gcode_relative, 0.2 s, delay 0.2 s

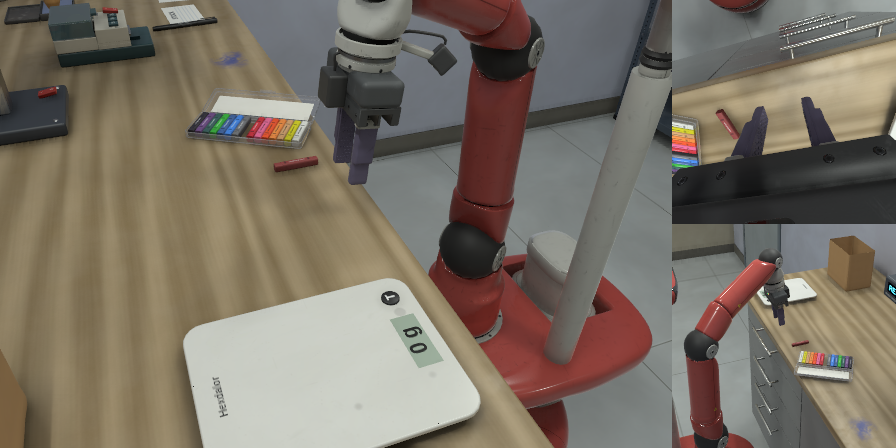R 360 145 956, 13 0 -99, 0 100 0, 42. Camera 579 697 1312, -27 -75 -60, -94 34 0

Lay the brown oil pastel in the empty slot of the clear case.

G91 G1 X14.1 Y-29.4 Z-1.4 A-0.2 B0.0 C0.3 S41.5
